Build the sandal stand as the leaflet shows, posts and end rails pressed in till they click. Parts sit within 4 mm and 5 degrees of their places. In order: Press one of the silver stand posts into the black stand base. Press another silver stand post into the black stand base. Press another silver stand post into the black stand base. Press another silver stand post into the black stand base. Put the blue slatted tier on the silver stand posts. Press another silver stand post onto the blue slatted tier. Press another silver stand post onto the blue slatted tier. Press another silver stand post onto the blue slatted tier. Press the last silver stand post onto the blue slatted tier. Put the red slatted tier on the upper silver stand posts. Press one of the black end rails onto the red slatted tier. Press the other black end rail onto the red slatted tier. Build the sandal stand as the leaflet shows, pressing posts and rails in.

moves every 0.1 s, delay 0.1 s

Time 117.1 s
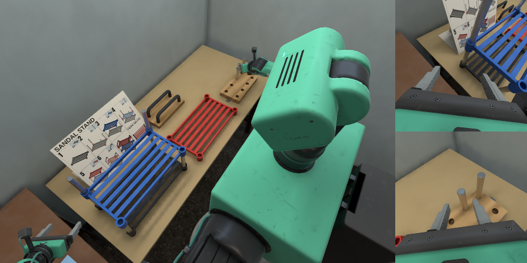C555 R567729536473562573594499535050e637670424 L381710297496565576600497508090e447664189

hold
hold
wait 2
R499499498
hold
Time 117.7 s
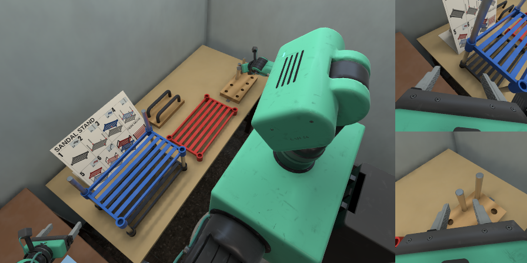C555 R567728536473562573594499535050e637670424 L381710297496565576600497508090e447664189

hold
hold
R498503506501500501500
R496508513
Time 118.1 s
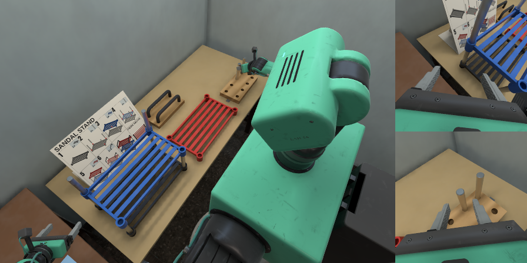C555 R567729536473562573594499535050e637671424 L381710297496565576600497508090e447664189

R495511517
R494511518501500500500
R495511516
R495510514
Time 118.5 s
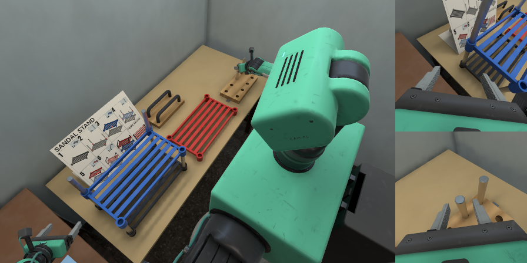C555 R564734543472561574594499535050e630673428 L381710297496565576600497508090e447664189

R496508512
R497507509
R499504504
hold
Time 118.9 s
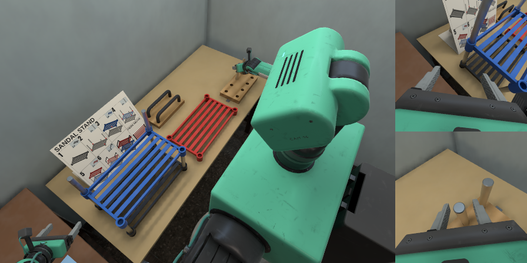C555 R563738549472561574594499535050e623675431 L381710297496565576600497508090e447664189

hold
R500498499500500500460
R500499499500500500460
R500499499500500500460
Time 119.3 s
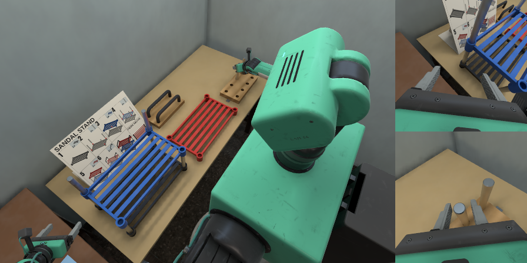C555 R563738549473561574594499535031e623676431 L382710297496565576600497508090e447664188

hold
hold
hold
R501489499
R500479498e509487503
